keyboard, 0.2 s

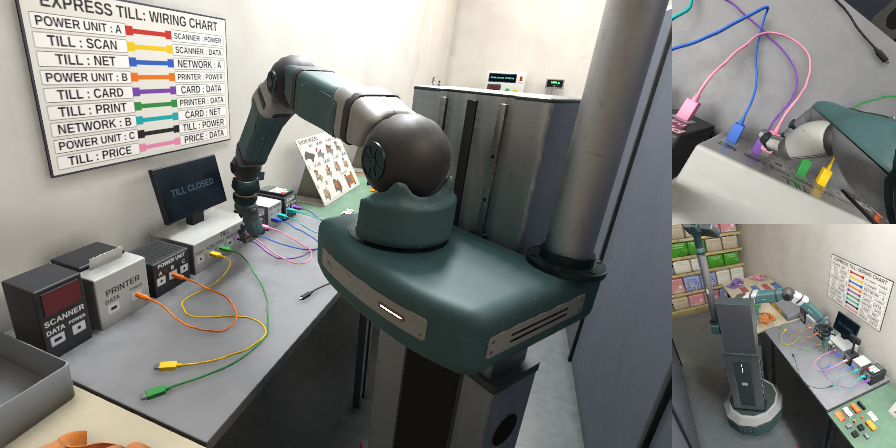R -258 482 1120, -54 71 45, 59 70 -39, 0, tips 50 48 116, 20 48 120, 5 37 70. Base. Camera 1343, 2 36 93, 100 -5 0

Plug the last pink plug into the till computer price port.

> d2 f7 w5
